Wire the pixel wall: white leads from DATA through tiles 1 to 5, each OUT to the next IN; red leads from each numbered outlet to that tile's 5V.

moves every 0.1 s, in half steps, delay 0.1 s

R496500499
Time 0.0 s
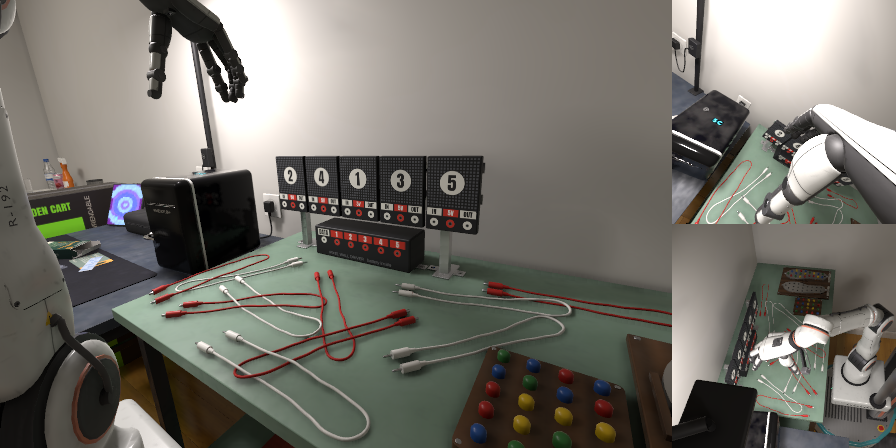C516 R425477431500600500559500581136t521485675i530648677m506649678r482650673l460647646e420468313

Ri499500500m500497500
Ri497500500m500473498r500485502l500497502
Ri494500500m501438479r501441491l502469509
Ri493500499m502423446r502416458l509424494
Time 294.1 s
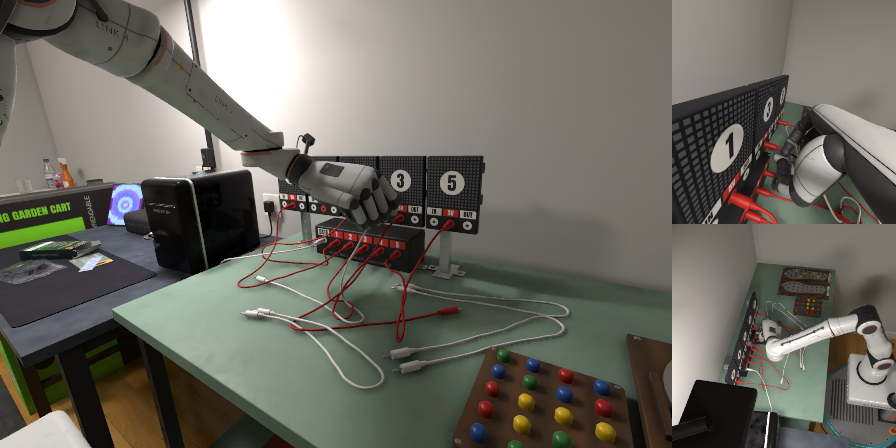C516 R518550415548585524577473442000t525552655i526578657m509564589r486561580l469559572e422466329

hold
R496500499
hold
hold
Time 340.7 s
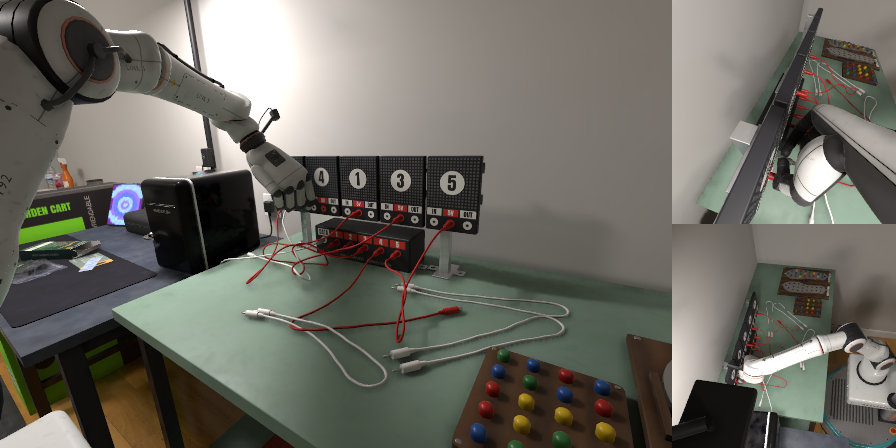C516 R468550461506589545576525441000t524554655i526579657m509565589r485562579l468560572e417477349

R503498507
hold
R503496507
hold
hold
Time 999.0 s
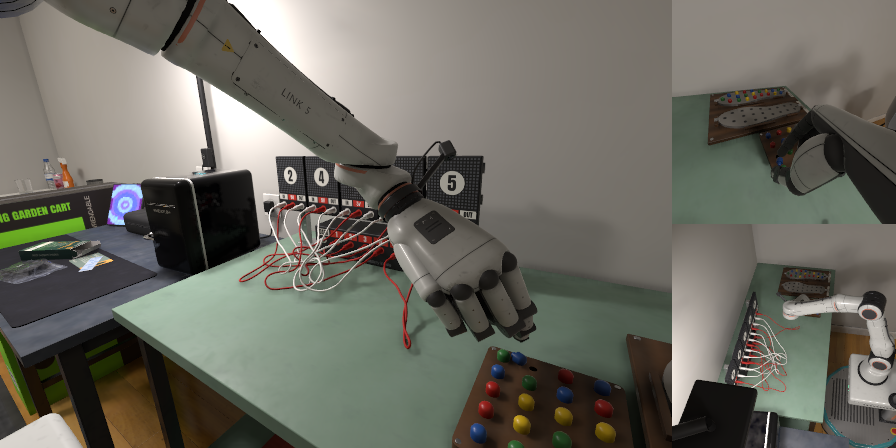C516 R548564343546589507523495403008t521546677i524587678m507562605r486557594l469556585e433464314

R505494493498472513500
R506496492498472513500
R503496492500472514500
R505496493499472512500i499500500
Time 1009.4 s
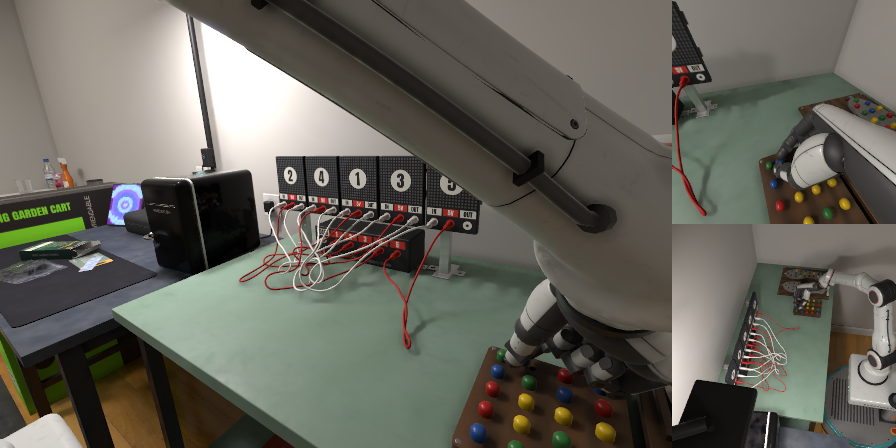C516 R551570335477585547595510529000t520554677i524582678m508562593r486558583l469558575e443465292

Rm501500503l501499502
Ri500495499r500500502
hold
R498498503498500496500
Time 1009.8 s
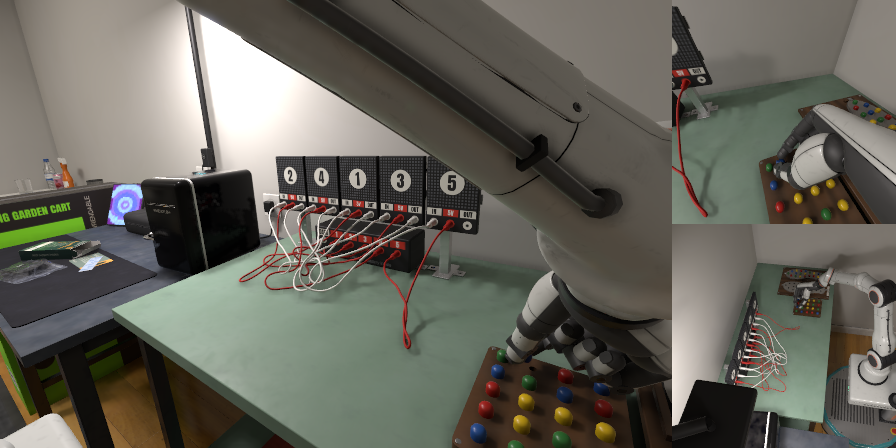C516 R552569335477585547595510529000t519553677i523582678m509562596r486559585l470557577e442464292

R497494505496500492500
R495488507492500484500
R497484508486500478500
R496486509480500476500
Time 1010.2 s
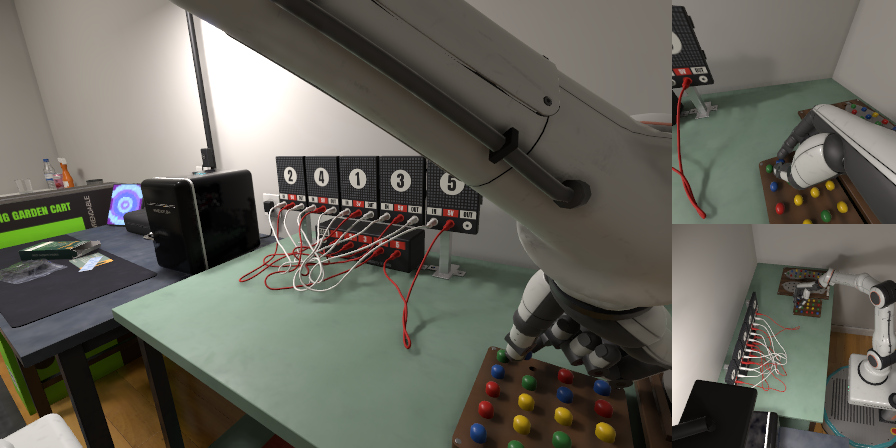C516 R552569335480587545595507529000t519553677i523582678m509562596r486559586l470557577e439463293

R494492508476500478500
R494496508474502481500
R495498507472502485500
R495498507472502485500
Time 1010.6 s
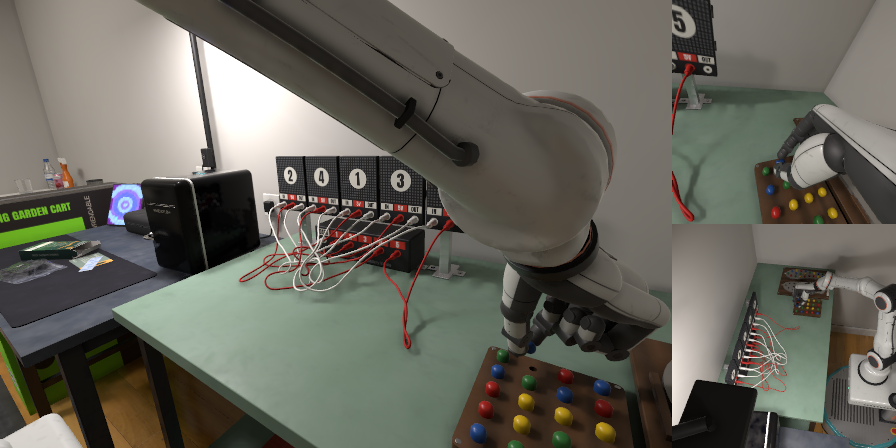C516 R552566336497596529596495529000t519553677i523582678m509562596r486559586l470557577e430460295

R495498507472502485500t501506498i501494498
R495498507474502484500m500500499r499500499
R495498507478502486500t500507498i501493498m500501498r499501498l500501499
R495498507483502490500m500501497r499501497l500501498
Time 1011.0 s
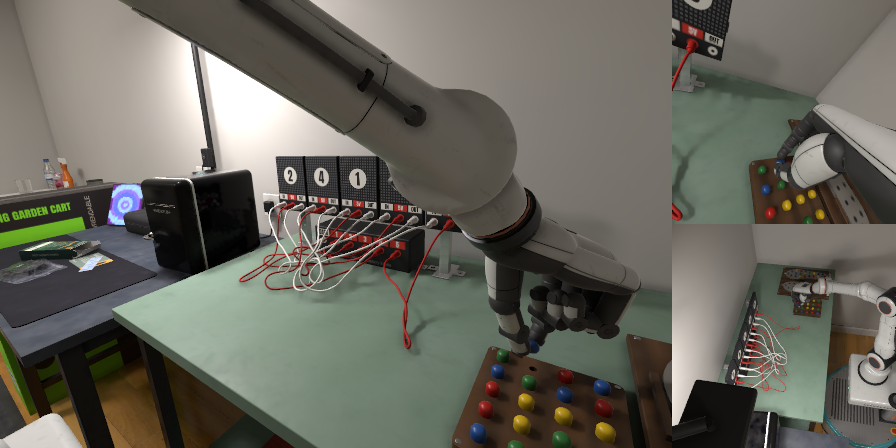C516 R552566336507599511595490529000t519553677i523582678m509562596r486559586l470557577e425459296

R494500508484502491500l500501498
R495504507484502491500
R495504507484500491500m500500499r500501499
R494506505485500494500r500501499l501500499
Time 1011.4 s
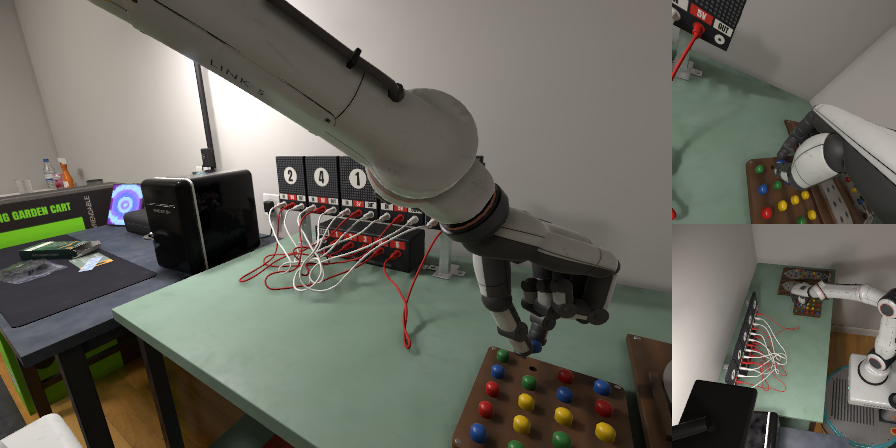C516 R553565336516599498594486530000t518553677i523581678m509563593r485559583l469558575e422459297

R494506505486502492500t502505499i500496499l501500500
R497506505484502491500m500499501r500500501l501499501
R497506505483500490500t502506498i500495498m500499502r500499502
R495506507481500489500
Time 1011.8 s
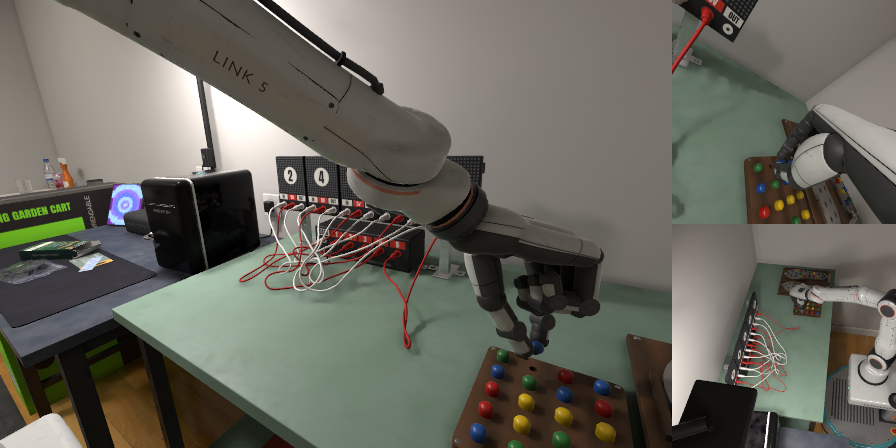C516 R553566336521597487594484531000t518553677i523582678m509563593r486560582l469558575e422459298

R495508507479502488500t502505499i501496499l501500501
R495510507476502485500m500500501r500500501
R495512507472500485500m500500502l500500501
R495510507470500483500i501495498
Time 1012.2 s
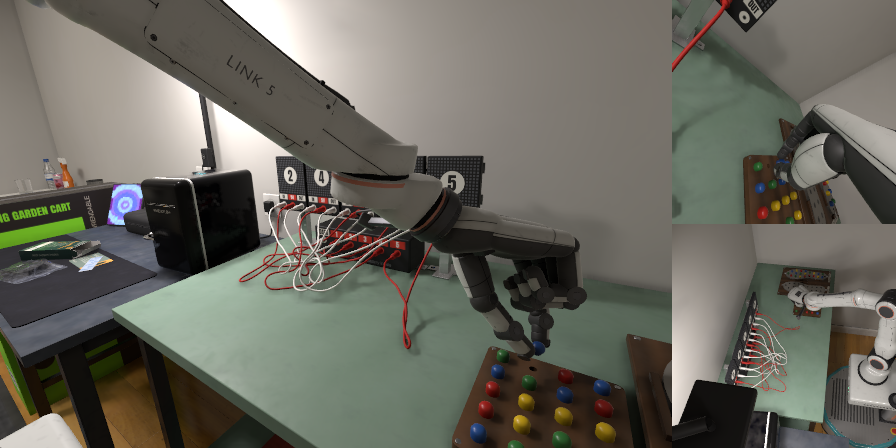C516 R553567336529591472592481533000t519553677i523582678m509562595r486559584l470558576e423459300

R497510508472500485500t500506498i500494498m499500500
R497512508472500485500t500507498i500493498m500500498r500500499l501500499
R497510505474502484500m500500497r500501498
R495510504479502488500i501493498m500501497l501501498
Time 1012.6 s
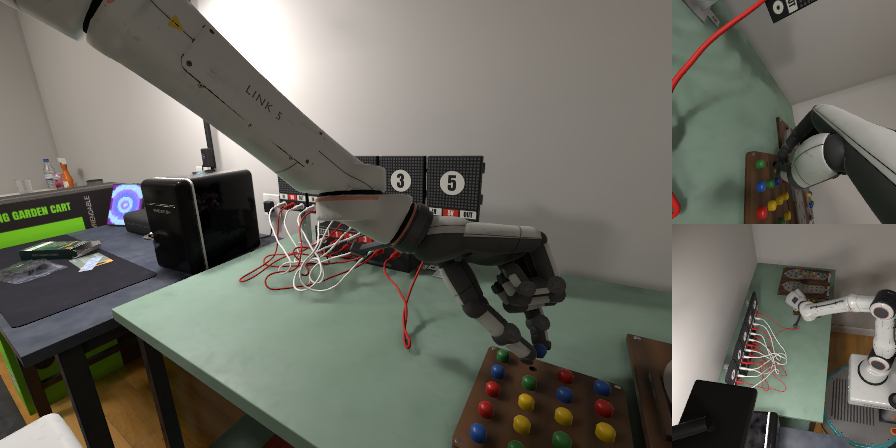C516 R553568337538581456590478537000t519553677i523582678m509562596r486559585l469557577e427460305

R496506502487500493500r499501498
hold
R497502500498500499500i501494498m500500499l500500499
Rt502505499i501496499m500499501r500500501l500500501
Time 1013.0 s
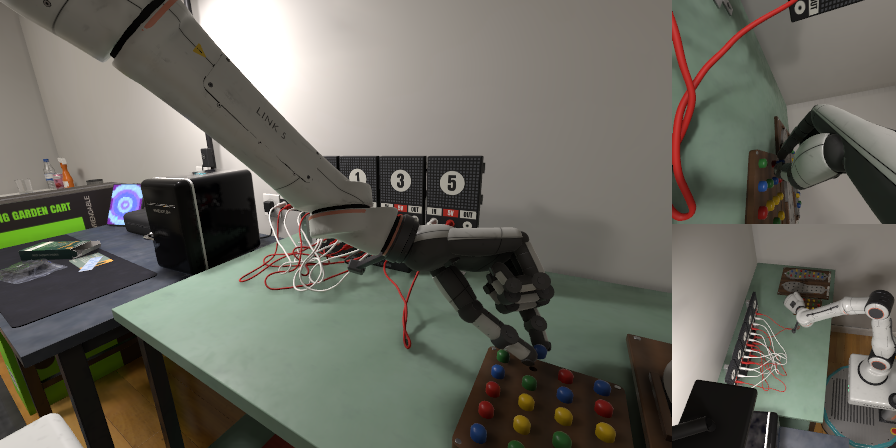C516 R553569337544572446589476540000t518553677i523581678m509564593r486560582l469558575e429461309

Rm500499502r500499502l501499502
Ri500496499m500499503
Rr500499502
hold
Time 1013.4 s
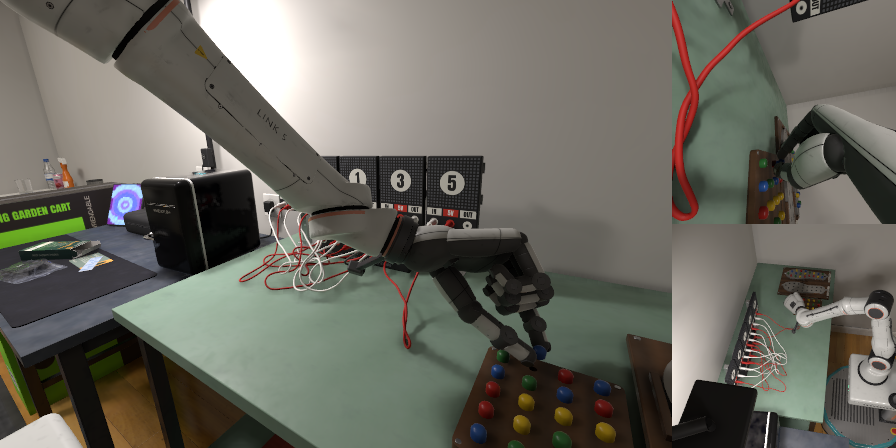C516 R553569337544572446589476540000t519553677i523582678m509563594r486559584l469558576e430462309

hold
R498500499
hold
hold
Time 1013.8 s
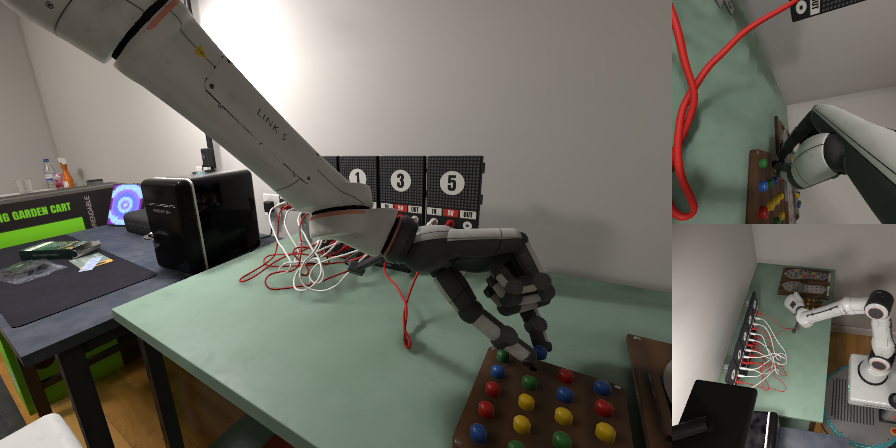C516 R553569337544572446589476540000t519553677i523582678m509562595r486559585l470557577e430462309

hold
R496504502494498498500
R492508504487494498500
R490514507479492495500
R491516509476490493500
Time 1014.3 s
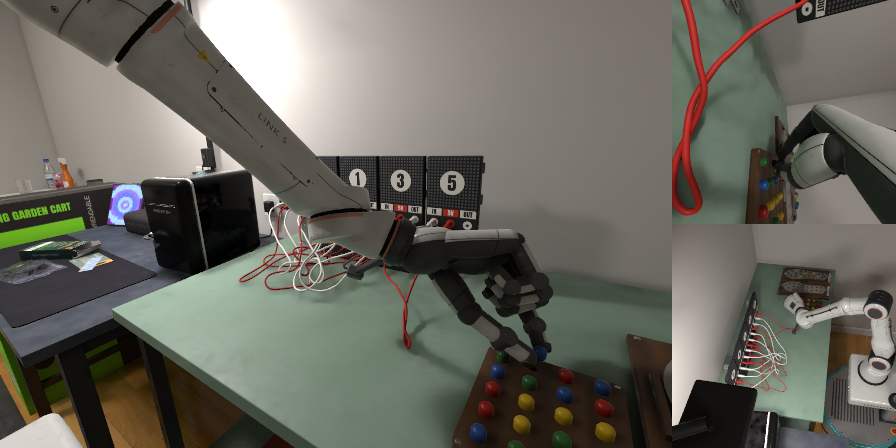C516 R552570337545569443588477542000t519553677i523582678m509562595r486559585l470557577e430462310

R491516509477492494500
R494512505483494496500
R495506504490496497500
hold
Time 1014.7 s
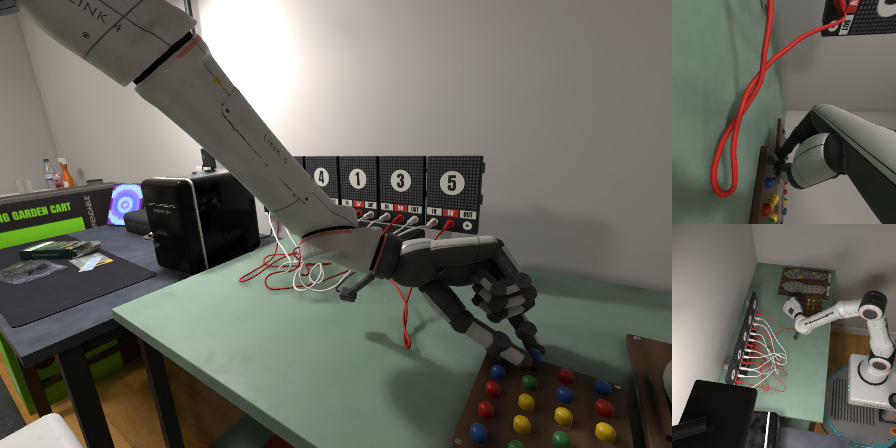C516 R552572338552557437584481551000t519553677i523582678m509562595r486559585l470557577e433464314

hold
hold
R498506499
R498510499
hold
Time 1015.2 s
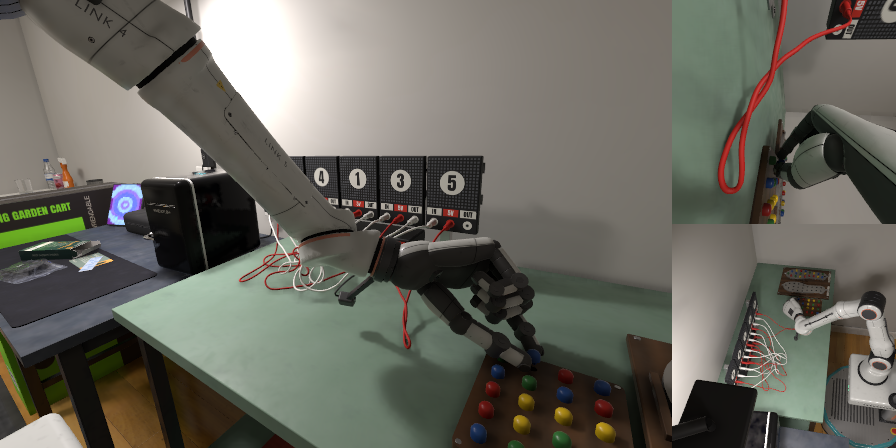C516 R552572338553556436583481552000t519553677i523582678m509562595r486559585l470557577e434464314

hold
R496502499
hold
hold
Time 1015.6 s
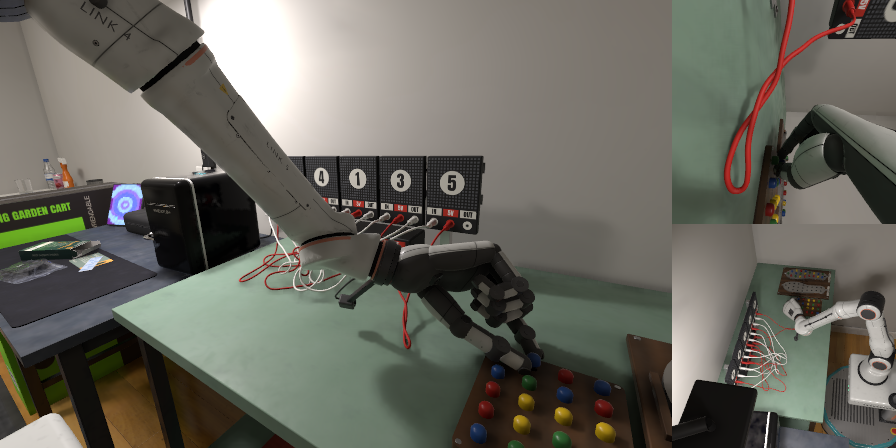C516 R552573338553556436583481552000t519553677i523582678m509562595r486559585l470557577e434464315

hold
R499504502497500505500
R500506503494500508500
R499506502
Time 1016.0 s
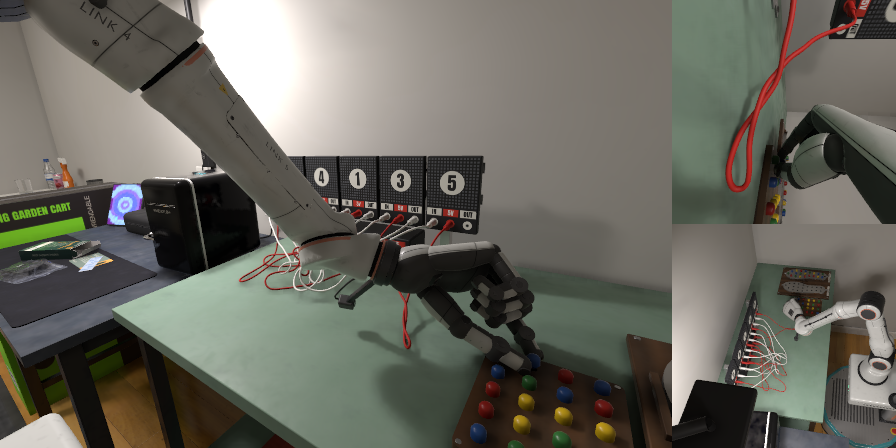C516 R551573338552556436583482552000t518553677i523582679m509562595r486559585l470557577e434464315

hold
Ri501495498m500500501l501500501
Rt503506499i501494498
Rt503506498i501493498m500500499r500501499l500500499
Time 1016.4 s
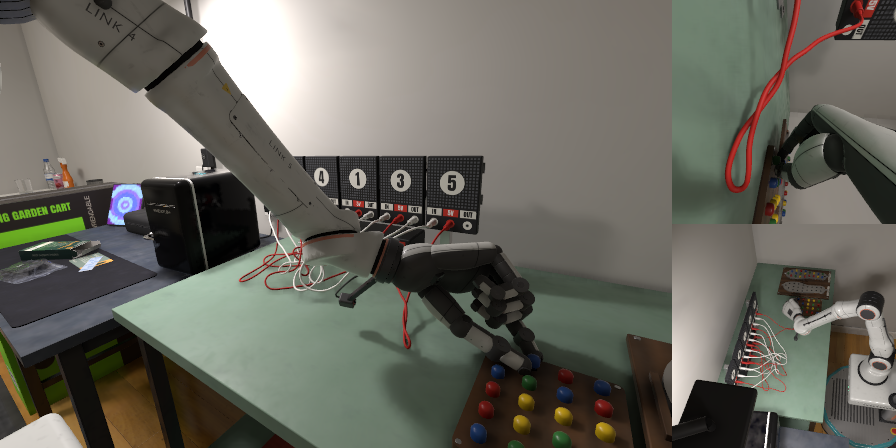C516 R552574338550556434584486552000t517554677i523582679m509562595r486559585l470557577e434465315

Rt503507498m500501497r500501497l500501498
Rl500501497
R498504499m500501497r500501498
R500506500r500501498
